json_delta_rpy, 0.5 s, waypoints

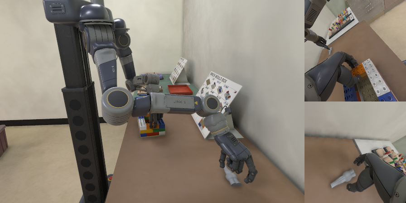R 550 -424 43, 0 0 -100, 65 -76 0, 71, tips 15 4 124, 23 90 126, 6 90 125, -10 40 66, -22 39 60. L 266 -98 65, -4 -1 -100, -17 99 0, 25, tips 14 -26 124, 23 -66 125, 5 -67 124, -10 -43 56, -22 -42 51. Base. Camera 293 -917 465, -2 95 -32, 100 1 -3

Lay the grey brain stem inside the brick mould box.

{"right": {"position": {"x": 0.6, "y": 2.0, "z": -27.9}, "rotation": {"roll": 0.1, "pitch": 0.0, "yaw": 1.1}, "thumb": {"thumb_x": 0.1, "thumb_y": -0.5, "thumb_z": -0.1}, "index": {"index_x": 0.0, "index_y": -0.4, "index_z": -0.1}, "middle": {"middle_x": 0.0, "middle_y": 0.2, "middle_z": 0.0}, "ring": {"ring_x": 0.0, "ring_y": -0.1, "ring_z": 0.0}, "little": {"little_x": 0.2, "little_y": 0.0, "little_z": 0.0}}, "left": {"position": {"x": 0.1, "y": 0.2, "z": -2.6}, "rotation": {"roll": 0.2, "pitch": 0.1, "yaw": -0.1}, "grip": 0.11, "thumb": {"thumb_x": 4.2, "thumb_y": -33.9, "thumb_z": -13.1}, "index": {"index_x": -2.0, "index_y": 16.9, "index_z": -5.3}, "middle": {"middle_x": -0.3, "middle_y": 15.0, "middle_z": -5.6}, "ring": {"ring_x": -0.4, "ring_y": 0.4, "ring_z": -0.5}, "little": {"little_x": 0.7, "little_y": 0.8, "little_z": 0.8}}}
